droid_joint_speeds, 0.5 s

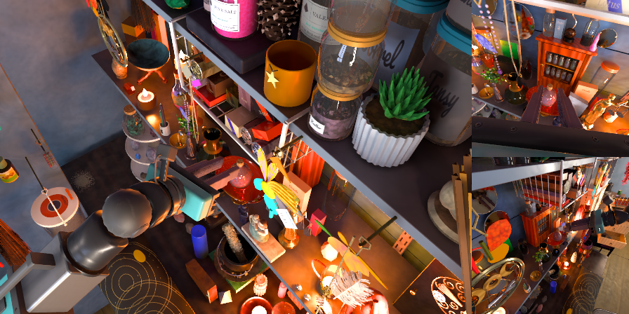R joints 31 126 85 23 -69 -22, 703 -276 609, 86 -9 -50, -10 -99 0, 30. Torso joints 600. Camera 296 -556 1274, 52 33 -79, 53 -85 0

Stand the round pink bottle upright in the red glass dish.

[0.02, 0.05, -0.009, 0.01, -0.05, 0.00, 0.77, 0.000]
